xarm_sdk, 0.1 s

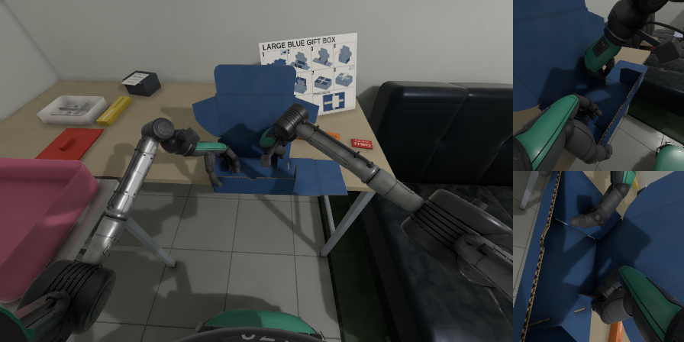R 591 -39 858, 21 -41 -89, 59 77 -21, 0, tips 15 38 123, 20 51 125, 4 50 123, -12 52 120, -27 49 109. L 488 114 869, -32 -35 -88, -82 56 7, 56, tips 15 -11 125, 21 -82 125, 4 -82 125, -13 -83 121, -29 -87 109. Base. Head 3 45. Camera 117 5 1332, 65 4 -76, 6 -100 -1
right.set_servo_cartesian([591.4, -39.4, 857.9, -166.4, 24.2, 148.2])
right.set_gripper_position(0)
right.move_thumb(15.0, 38.3, 123.0)
right.move_index(19.8, 50.8, 125.2)
right.move_middle(3.5, 50.3, 123.3)
right.move_ring(-11.7, 52.1, 119.9)
right.move_little(-27.4, 49.5, 109.5)
left.set_servo_cartesian([488.2, 114.4, 868.6, 175.3, -28.0, -122.2])
left.set_gripper_position(496)
left.move_thumb(15.0, -11.2, 124.5)
left.move_index(20.7, -82.0, 125.3)
left.move_middle(4.0, -82.4, 125.3)
left.move_ring(-12.7, -83.2, 121.4)
left.move_little(-28.7, -86.8, 108.5)
base.move(0.0, 0.0, 0.0)
head.move(3.5, 44.6)

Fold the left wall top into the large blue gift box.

right.set_servo_cartesian([592.4, -40.3, 850.4, -165.8, 23.5, 148.4])
right.move_thumb(19.7, 70.3, 106.2)
right.move_index(19.4, 31.5, 115.5)
right.move_middle(4.4, 43.5, 120.5)
right.move_little(-28.0, 49.0, 109.1)
left.set_servo_cartesian([490.2, 116.4, 864.6, 176.9, -23.2, -123.4])
left.set_gripper_position(658)
left.move_thumb(15.0, 0.8, 124.5)
left.move_index(20.7, -94.0, 125.3)
left.move_middle(4.0, -94.4, 125.3)
left.move_ring(-12.7, -95.2, 121.4)
left.move_little(-30.7, -96.9, 106.5)
base.move(0.0, -0.1, 0.0)
